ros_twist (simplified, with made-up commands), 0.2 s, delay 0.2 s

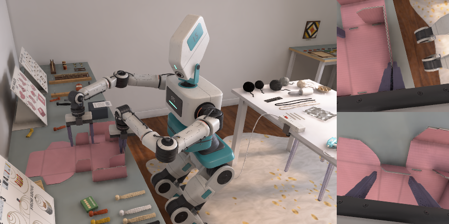R 612 -124 37, -2 7 -100, -99 11 3, 96. L 430 20 44, -1 -25 -97, -99 11 -2, 3. Base. Camera 717 1238 907, -36 -81 -46, -92 38 4

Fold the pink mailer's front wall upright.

right_twist: {linear: {x: -0.001, y: -0.011, z: 0.005}, angular: {x: -0.01, y: 0.01, z: 0.00}}
right_gripper: {position: 0.096}
left_twist: {linear: {x: 0.000, y: 0.000, z: -0.003}, angular: {x: 0.00, y: 0.00, z: 0.00}}
left_gripper: {position: 0.000}
cmd_vel: {linear: {x: 0.000, y: 0.000}, angular: {z: 0.00}}
